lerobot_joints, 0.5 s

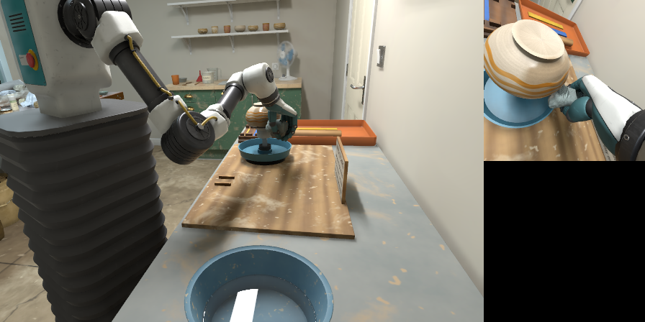R joints 0 38 116 24 -80 31, 434 -390 118, -3 4 -100, 96 -27 -4, 0, tips 15 47 121, 22 59 125, 4 55 125, -13 51 122, -28 54 109. Torso joints 449. Base. Camera -406 -890 412, 73 58 -36, 60 -80 -5
{"j1.pos": -0.2, "j2.pos": 37.9, "j3.pos": 116.0, "j4.pos": 23.8, "j5.pos": -79.6, "j6.pos": 31.1, "grip.pos": 0, "thumb_x.pos": 14.9, "thumb_y.pos": 47.0, "thumb_z.pos": 120.7, "index_x.pos": 22.3, "index_y.pos": 59.3, "index_z.pos": 125.4, "middle_x.pos": 3.8, "middle_y.pos": 55.0, "middle_z.pos": 124.6, "ring_x.pos": -12.7, "ring_y.pos": 51.4, "ring_z.pos": 121.9, "little_x.pos": -27.9, "little_y.pos": 53.7, "little_z.pos": 109.3, "t1.pos": 448.8, "forward.pos": 0.0, "left.pos": 0.0, "turn_left.pos": 0.0}

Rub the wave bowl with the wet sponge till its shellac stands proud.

{"j1.pos": 14.1, "j2.pos": 32.9, "j3.pos": 106.6, "j4.pos": 25.0, "j5.pos": -85.0, "j6.pos": 8.6, "grip.pos": 0, "thumb_x.pos": 18.8, "thumb_y.pos": 65.4, "thumb_z.pos": 111.2, "index_x.pos": 20.0, "index_y.pos": 42.9, "index_z.pos": 119.1, "middle_x.pos": 4.4, "middle_y.pos": 48.0, "middle_z.pos": 121.2, "ring_x.pos": -12.7, "ring_y.pos": 51.5, "ring_z.pos": 122.0, "little_x.pos": -27.9, "little_y.pos": 53.7, "little_z.pos": 109.3, "t1.pos": 448.8, "forward.pos": -0.2, "left.pos": 0.1, "turn_left.pos": 0.0}
